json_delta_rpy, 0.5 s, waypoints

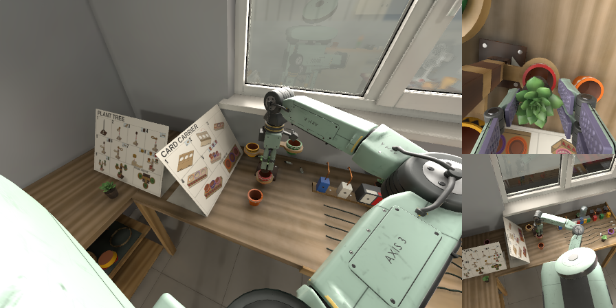R 713 174 144, 0 0 -100, -93 -36 0, 47. Base. Camera 228 45 573, 66 41 -64, 53 -85 0

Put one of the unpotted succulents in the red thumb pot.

{"arm": {"position": {"x": -6.1, "y": -2.7, "z": -17.8}, "grip": 0.32}, "base": {"forward": 0.0, "left": 0.1, "turn_left": 0.0}}
